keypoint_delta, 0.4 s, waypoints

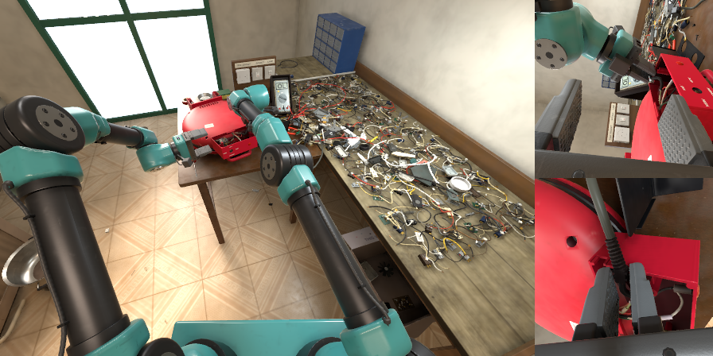R -74 597 842, -18 93 33, 45 38 -81, 14. L -232 527 649, 86 0 51, 0 100 1, 70. Camera 739, 0 75 66, 100 0 0

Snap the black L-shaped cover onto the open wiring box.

R499499500503501496498497504 L500500500
